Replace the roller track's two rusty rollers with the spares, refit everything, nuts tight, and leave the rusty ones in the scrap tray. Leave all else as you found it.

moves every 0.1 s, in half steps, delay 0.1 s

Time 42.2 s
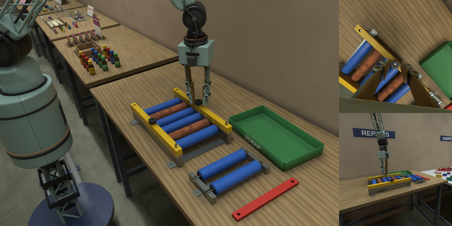C532 R516646511500600500588500453043e448465517

R500500502500578500500
R500500500500578500500
R500500500500578500500
R500500500500578500500
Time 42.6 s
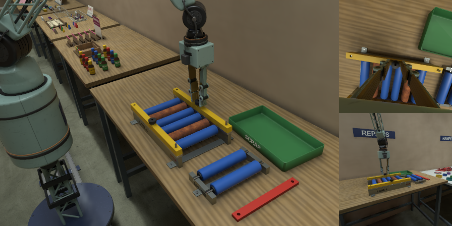C532 R516646511500600500546500411043e448465517

R500502500500578500500
R498500500500580500500
R500500500500580500500
R500500500500578500500
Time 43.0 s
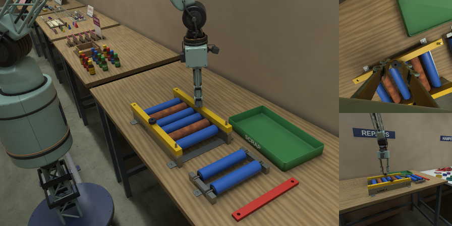C532 R516646511500600500486500401043e448465517

R500500500500578500500
R500500500500578500500
R500500500500578500500
R500500500500578500500
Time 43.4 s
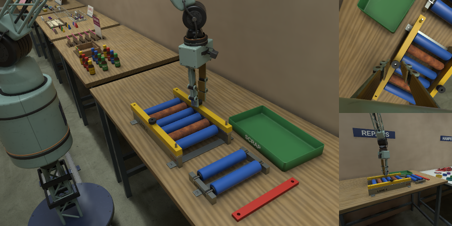C532 R516646511500600500433500426043e448465517

R500500500500578500500
R500500500500578500500
R500500500500578500500
R500500500500578500500
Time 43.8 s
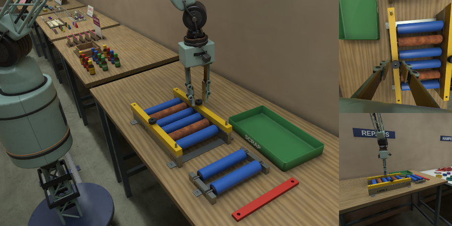C532 R516646511500600500403500477043e448465517

R500500500500578500500
R500502500500578500500
R500500500500578500500
R500500500500578500500
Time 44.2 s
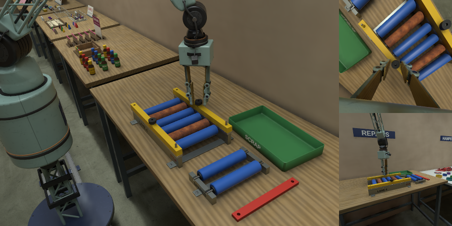C532 R516646511500600500407500537043e448465517

R500500500500580500500
R500500500500580500500
R500500500500578500500
R500500500500578500500
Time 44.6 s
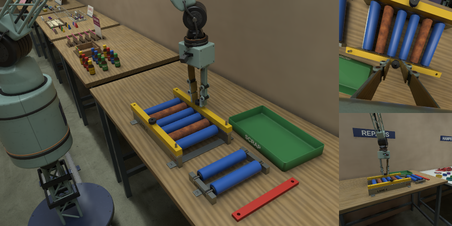C532 R516646511500600500445500583043e448465517

R500500500500568500460
R500500500500542500460
R500500500500506500460
R500500500500462500500
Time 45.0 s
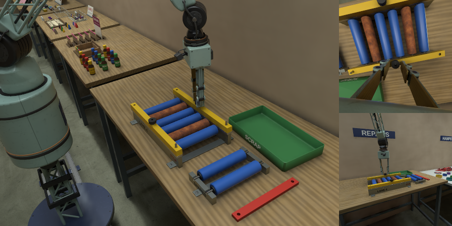C532 R516646511500600500482500598040e448465517

R500500500500432500466
R500500500500420500500
R500500500500420500500
R500500500500420498500
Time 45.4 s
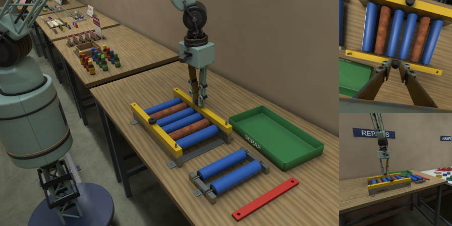C532 R516646511499600500437499578030e448465517

R500500500500420498500
R500500500500420500500
R500500500498420500500
R500500500498422500500
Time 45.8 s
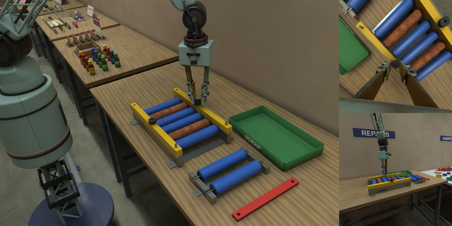C532 R516646511500600500404500527029e448465517

R500498500500422500500
R500498500502420500500
R500498500500420500500
R500498500498420500500
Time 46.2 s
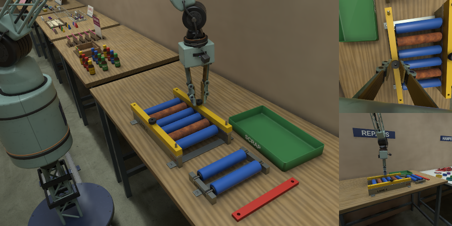C532 R516646511500600501406500467029e448465517

R500498500498422500500
R500498500500422500500
R500498500500420500500
R500498500500420500500
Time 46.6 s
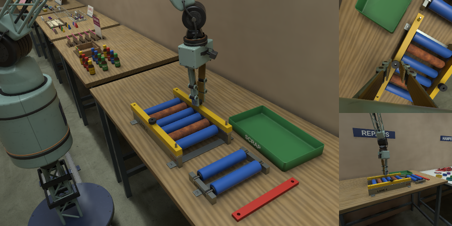C532 R516646511500600500441500419029e448465517

R502498500500420500500
R502498500500420500500
R502498500500422500500
R500498500500422500500
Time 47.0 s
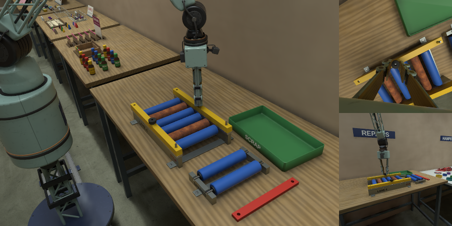C532 R516646511500600500498500400029e448465517

R500498500500422500500
R500498500500420500500
R500498500500420500500
R500498500500420500500
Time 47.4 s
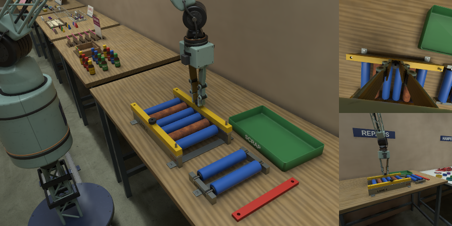C532 R516646511500600500556500417029e448465517

R500498500500420500500
R500496500500422500500
R500496500500422500500
R500496500500420500500
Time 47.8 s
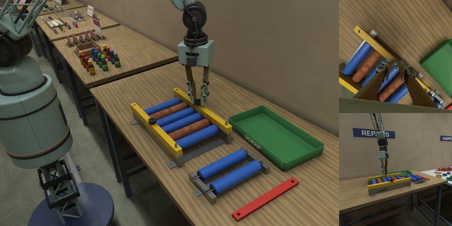C532 R516646511500600500593500464029e448465517

R500496500500422500500
R500496500500422500500
R500496500500420500500
R500496500500420500500
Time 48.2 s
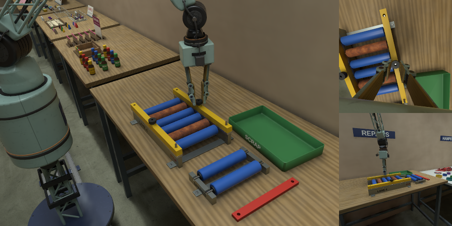C532 R516646511500600500597500524028e448465517

R500496500500422500500
R500496500500420500500
R500496500500420500500
R500496500500420500500
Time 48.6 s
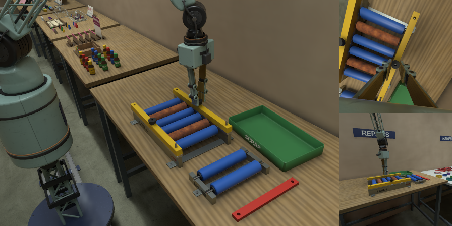C532 R516646511500600500566500575028e448465517

R500496500500436500500
R500496500500470500500
hold
R500496500500500500500
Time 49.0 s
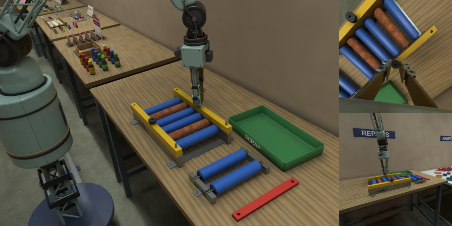C532 R516646511500600500535500594028e448465517

hold
R500496500500500500514
R500496500500502500500
R500496500500520500500
R500500500500550500500
R500502500500574500500
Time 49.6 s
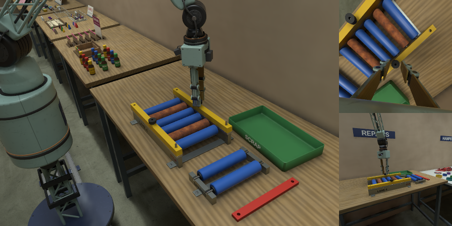C532 R516645511500600500540500591043e447465517

R500502500500580500500
R500500500500580500500
R500500500500580500500
R498500500500582500500
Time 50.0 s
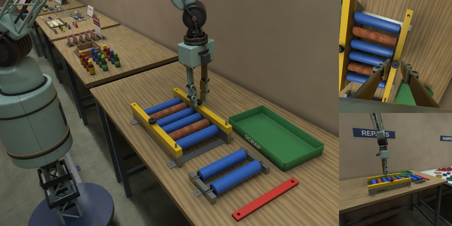C532 R516645511500600500588500547043e448465517

R500502500500580500500
R500502500500580500500
R500500500500582500500
R500500500500580500500
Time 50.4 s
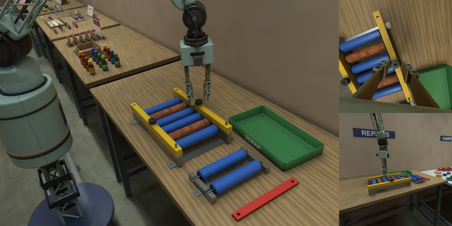C532 R516646511500600500600500495043e448465517

R500500500500580500500
R500502500500580500500
R500500500500580500500
R500500500500580500500
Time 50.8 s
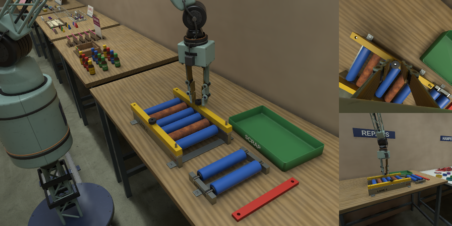C532 R516646511500600500578500438043e448465517

R500500500500580500500
R500500500500580500500
R500500500500580500500
R500500500500582500500
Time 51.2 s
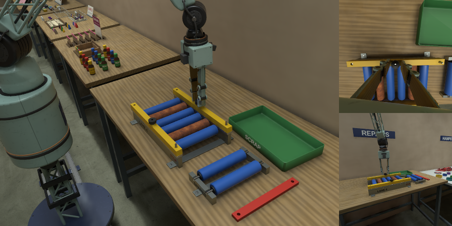C532 R516646511500600500528500404043e448465517

R500500500500580500500
R500502500500566500460
R500502500500536500460
R500500500500496500460
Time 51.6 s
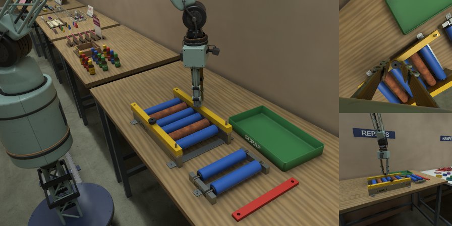C532 R516646511500600500471500404043e448465517

R500498500500454500462
R500498500500428500500
R500498500500422500500
R500498500500420500500
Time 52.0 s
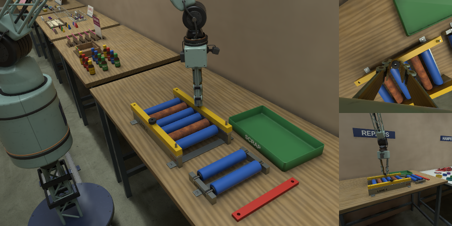C532 R516646511500600500496500400029e448465517

R500498500500420500500
R500498500500422500500
R500498500500422500500
R500496500500420500500
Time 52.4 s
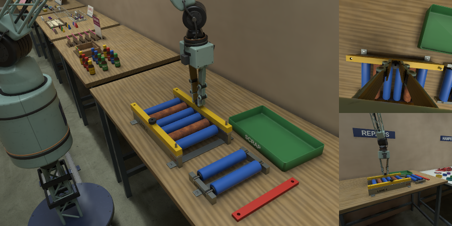C532 R516646511500600500553500415028e448465517

R500496500500422500500
R500496500500422500500
R500496500500422500500
R500496500500422500500
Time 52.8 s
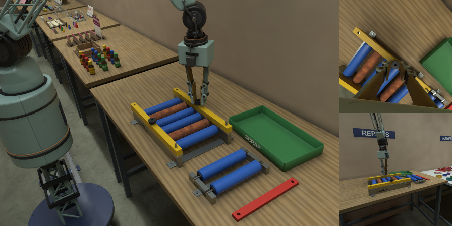C532 R516646511500600500592500461028e448465517

R500496500500422500500
R500496500500422500500
R500496500500420500500
R500496500500420500500
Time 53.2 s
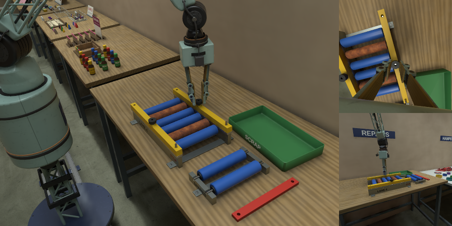C532 R516646511500600500598500520028e448465517

R500500500500422500500
R500500500500422500500
R500500500500422500500
R500498500500422500500
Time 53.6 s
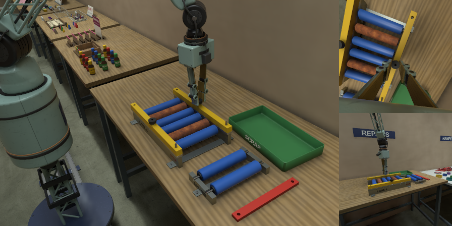C532 R516645511500600500569500572028e448465517

R500500500500442500500
R500500500500474500500
hold
hold
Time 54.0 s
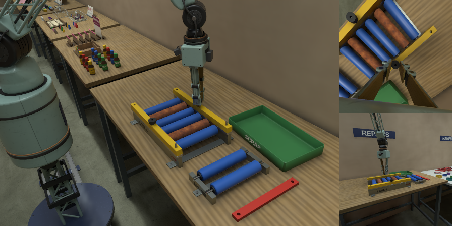C532 R516645511500600500534500594028e447465517

R500488500
R498474502500506500500
R491470519500530500500
R481476539500554500500
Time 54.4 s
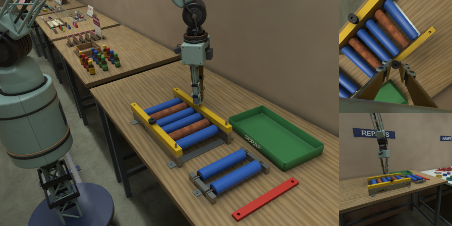C532 R516643511500600500536500593028e446463518

R469482564500566500500
R460490576500568500500
R459498582502566502500
R460502580502564502500
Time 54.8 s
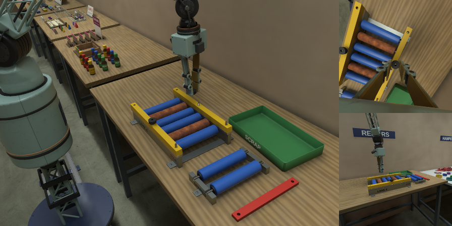C532 R510639523501600499574500567028e441458526

R458504578504564503500
R460506580504566501500
R460510580502566500500
R460512580502566502500
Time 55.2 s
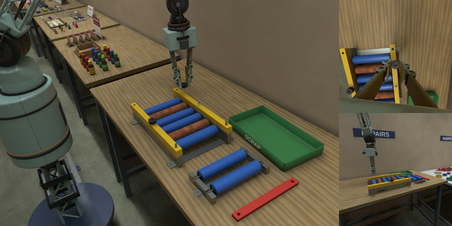C532 R501639541501600499597499524028e437455537

R462516579504564503500
R460518576504564503500
R460522576504564501500
R460526576502566500500
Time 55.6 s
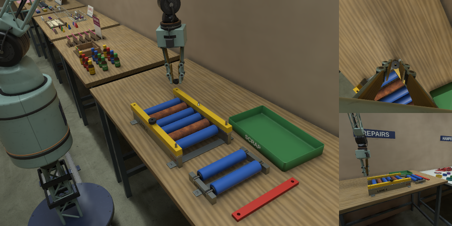C532 R492643558500600499597499475028e436455548

R463532575502564500500
R463536573504564503500
R464546567504566501500
R469558562504566501500
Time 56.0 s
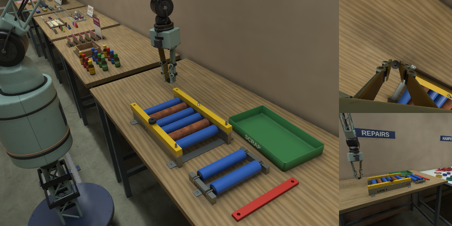C532 R484649575500600499573499431028e436458561

R477562549502568500500
R485560530502568500500
R492550513504554501500
R499536504504528499500
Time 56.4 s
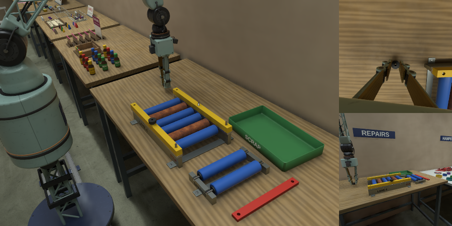C532 R479662586500600499529499404028e442467572

R500522500
hold
hold
hold
